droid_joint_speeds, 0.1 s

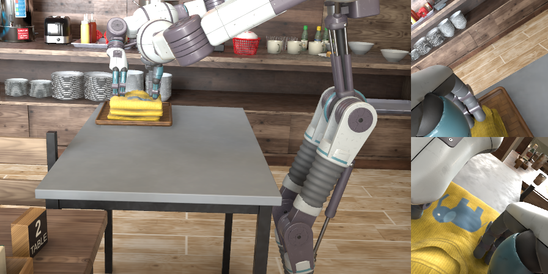R joints 70 51 -74 74 111 -67 -83, 686 -321 78, 0 -1 -100, -5 100 -1, 35, tips 21 30 153, 30 86 154, 6 86 154. L joints 72 4 -86 81 68 -51 -13, 552 -327 76, 0 1 -100, -5 100 1, 34, tips 21 -31 153, 30 -86 154, 6 -86 154. Torso joints 545. Base. Camera 474 1657 487, -6 -96 -28, -100 5 5

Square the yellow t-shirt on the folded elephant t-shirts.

[-0.02, 0.00, 0.01, -0.02, 0.00, 0.01, -0.02, 0.71, 0.000, 0.000, 0.000, 0.000, 0.000, 0.000, 0.000, 0.000, 0.000, -0.01, 0.00, 0.00, -0.01, 0.00, 0.01, -0.01, 0.71, 0.000, 0.000, 0.000, 0.000, 0.000, 0.000, 0.000, 0.000, 0.000, 0.000, 0.000, 0.000, 0.00]
